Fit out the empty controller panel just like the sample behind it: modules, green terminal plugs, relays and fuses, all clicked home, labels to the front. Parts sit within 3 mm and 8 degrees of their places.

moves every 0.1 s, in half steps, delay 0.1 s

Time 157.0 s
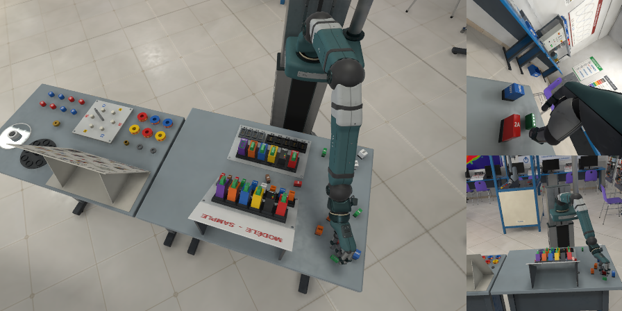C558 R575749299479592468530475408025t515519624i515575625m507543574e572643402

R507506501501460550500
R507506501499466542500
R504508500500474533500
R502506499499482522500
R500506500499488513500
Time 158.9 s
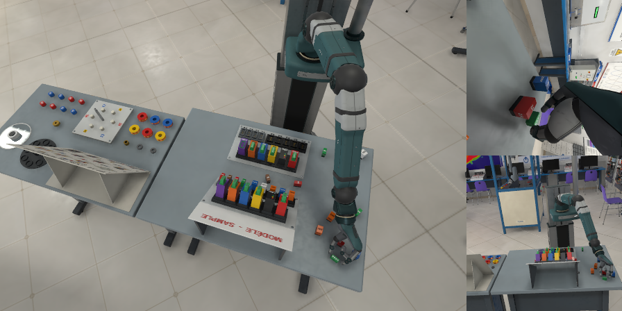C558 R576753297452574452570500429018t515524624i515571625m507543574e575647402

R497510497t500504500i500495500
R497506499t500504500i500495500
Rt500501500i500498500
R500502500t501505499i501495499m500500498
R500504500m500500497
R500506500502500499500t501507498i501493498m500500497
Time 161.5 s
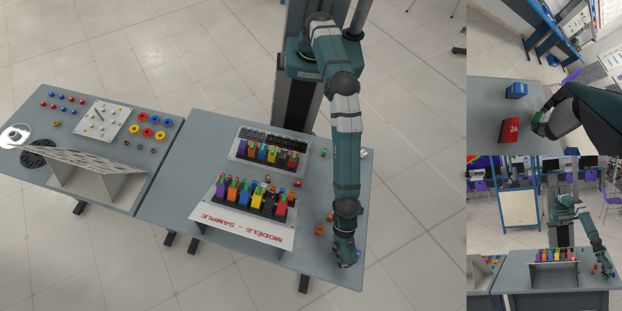C558 R575752296482598495526500403011t516529624i515566626m507544566e572654401

R500492500
Rm500501498
hold
hold
R500494500e500494500
R500482500e498480501
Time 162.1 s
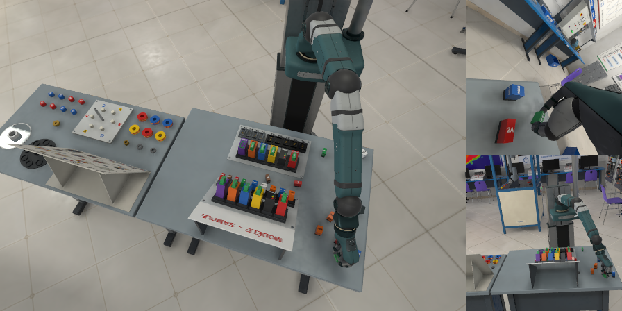C558 R575750296482598495526500403011t516529624i515566626m507545563e572652401

R500466500e500466500
R498454501e500454500
R498446501e500446500
R500440500e501442502
R500446500e501446502
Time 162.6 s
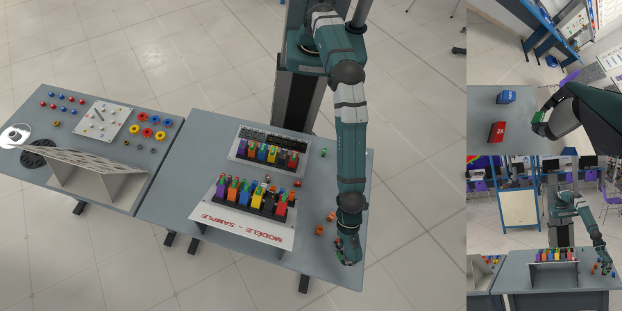C558 R575740296482598495526500403011t516529624i515566626m507545563e572642401

R500452500e500452500
R500456500e500456500
R500456500e500454500
R500456500e500454500
R500454500e500454500
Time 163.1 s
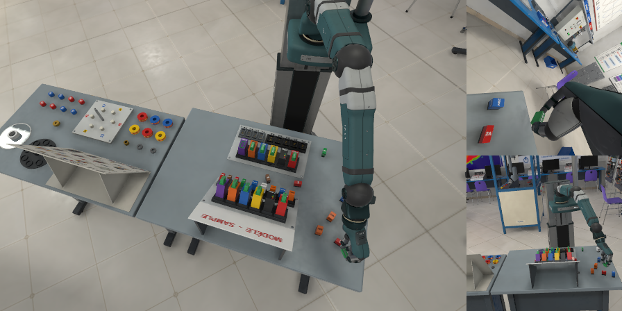C558 R575727296482598495526500403011t516529624i515566626m507545563e572629401

R500454500e500454500
R500456500e500456500
R498466501e500464500
R498480501e500476500
R500492500
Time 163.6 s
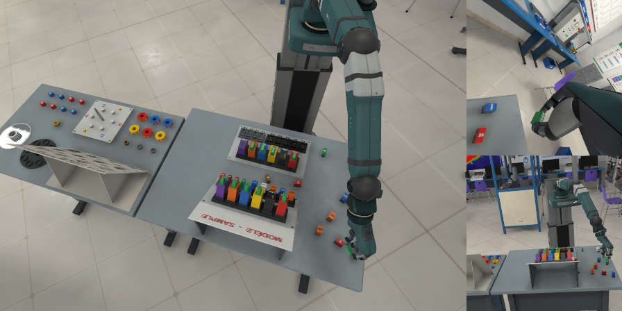C558 R575716296482598495526500403011t516529624i515566626m507545563e572618401

hold
hold
hold
hold
R492498510
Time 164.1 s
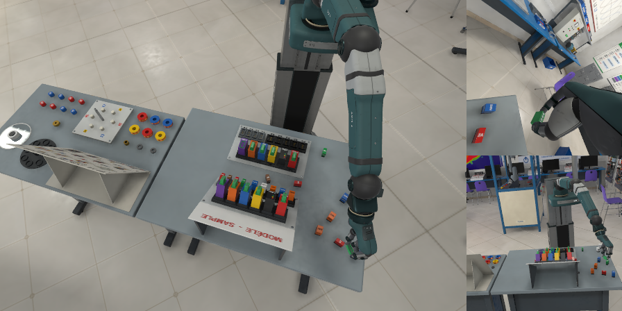C558 R575715296482598495526500403011t516529624i515566626m507545563e572617401

R483498525500502500500
R472496544498504501500
R459496560499504503500
R445496578499504503500
R435496593502508504500
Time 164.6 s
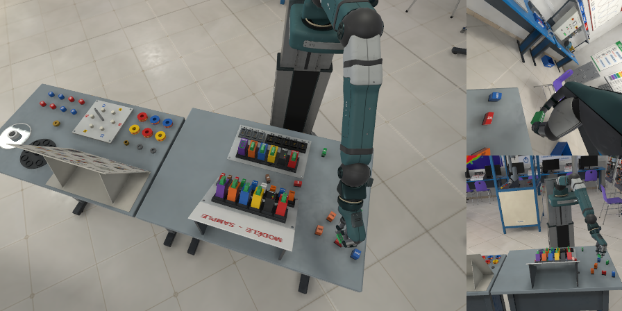C558 R568715307480598495524499403011t516529624i515566626m507545563e570606403

R427496606502510504500
R421496613500510504500
R420496613500512504500
R420498613502514504500
R418498614502516504500
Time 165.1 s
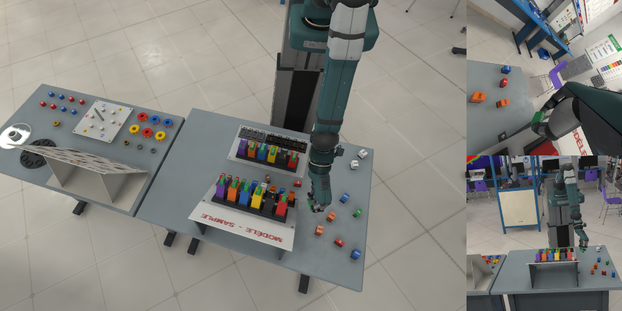C558 R549713335477597496515499401011t516529624i515566626m507545563e561588410

R418498614502516504500
R417500612502518504500
R415502613502520504500
R414502616502522504500
R416504615502522504500
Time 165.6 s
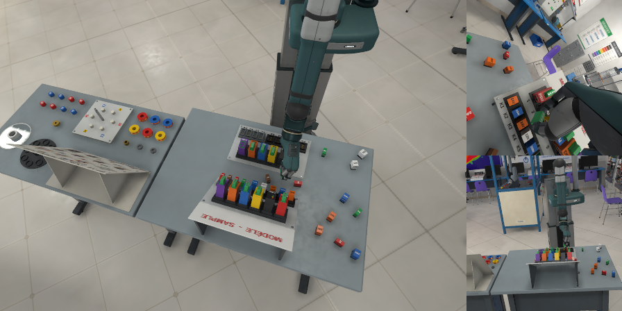C558 R528713364474597499499499400011t516529624i515566626m507545563e549578418

R416508615502524504500
R415512613502526504500
R413518614502528504500
R417526612503528503500
R427540597503524503500
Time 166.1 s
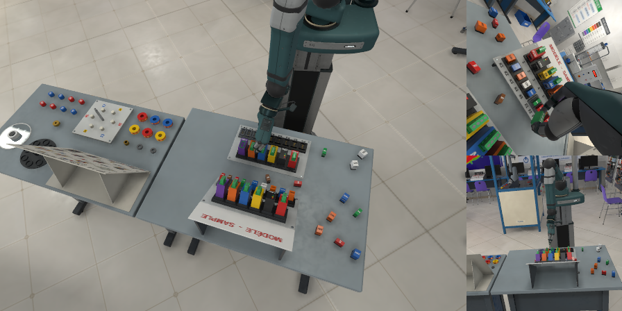C558 R507716394472596506476499403011t516529624i515566626m507545563e533577427

R442554579502520505500
R459560554502512504500
R475558531501508502500
R487548515501504502500
R494534507
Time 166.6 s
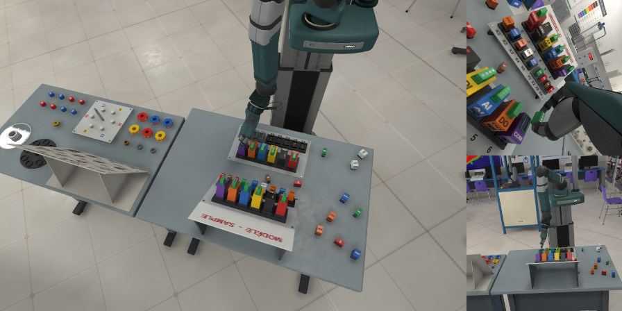C558 R497730409472595511463500407011t516529624i515566626m507545563e518589430

R497520503
R498510501
hold
hold
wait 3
R502502504499494507500
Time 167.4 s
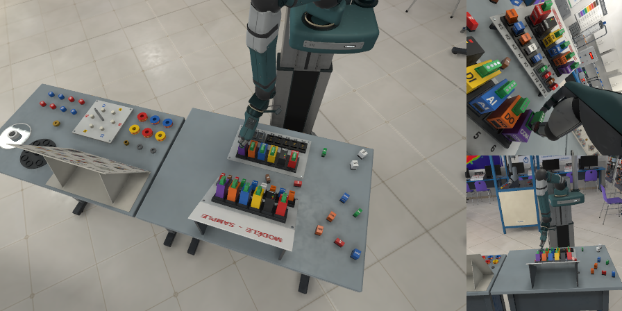C558 R496734409471595511463500407011t516529624i515566626m507545563e516594429

R505506506499488513500
R504506505499490512500
R503506501
R500508500
R500508500500500500500
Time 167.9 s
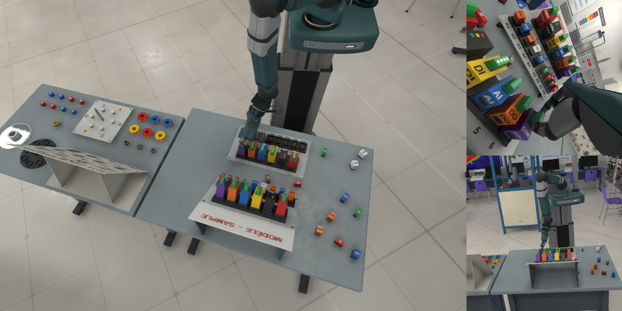C558 R497735410464593509469497405011t516529624i515566626m507545563e515598427

R500508500
R500510500
R502514499
R502518499
R502518499
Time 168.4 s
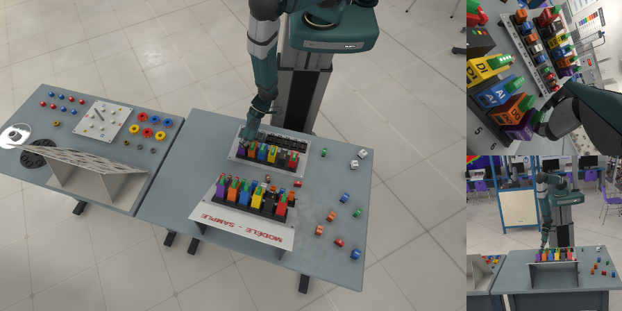C558 R497736410463593509469497405011t515530624i515566626m507545563e515600427

R500514500
R500508500
R498502501
R498502501
hold
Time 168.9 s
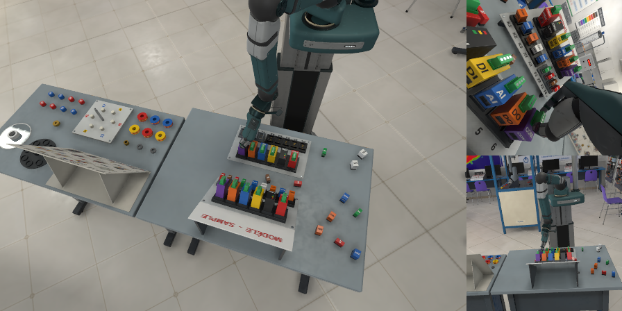C558 R496737410463593509469497405011t514529624i515566625m507545563e514600427

hold
R501502502t501511497i502488497
Rt499500500i500499500
R500500500t500498500i500502500
R500496500t500496500i500504500
R504486498t500492500i500507500m500499503
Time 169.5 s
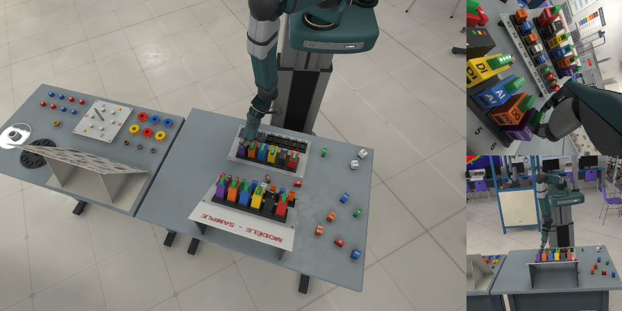C558 R496736410464593509469497405015t515527624i515568626m507545563e515599427

R508476494499500498500m500499506
R523468478490506492500i500503500
R541468459482512484500m499500506
R562474439475514478500m499500505
R577482423472512473500t501500500m500499505
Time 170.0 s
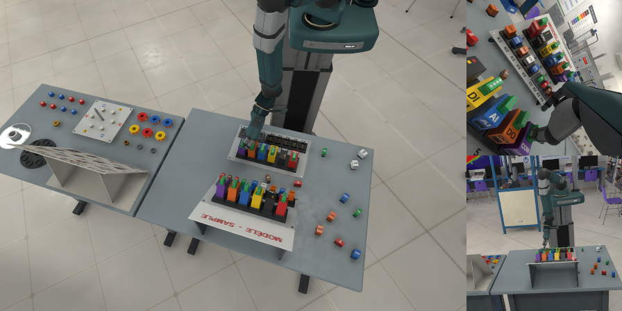C558 R503730404472596502463491407024t514520624i515574626m506544570e519593426

R590490413473510470500m500500502
R597494408475506470500m500500502
R599498404477504469500m500500501
R599502404480504470500
R601506404481504467500
